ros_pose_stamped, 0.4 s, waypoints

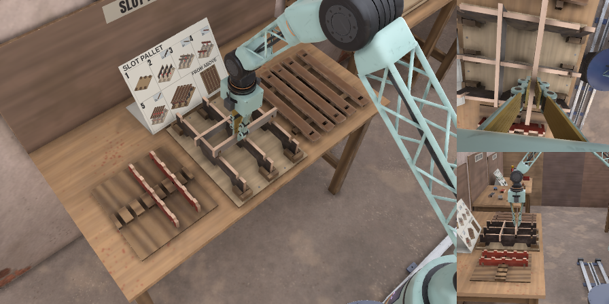R 855 24 957, -1 2 -100, -100 0 1, 11. Base. Camera 185 649 2171, 43 -37 -83, -64 -76 1
pose: {position: {x: 0.8554, y: 0.0244, z: 0.9568}, orientation: {x: -0.708, y: 0.706, z: 0.008, w: 0.004}}
gripper: {position: 0.0109}
base: {forward: 0.0000, left: 0.0000, turn_left: 0.000}

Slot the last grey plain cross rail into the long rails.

pose: {position: {x: 0.8552, y: 0.0244, z: 0.9538}, orientation: {x: -0.704, y: 0.710, z: 0.001, w: 0.001}}
gripper: {position: 0.0002}
base: {forward: 0.0000, left: 0.0001, turn_left: 0.000}
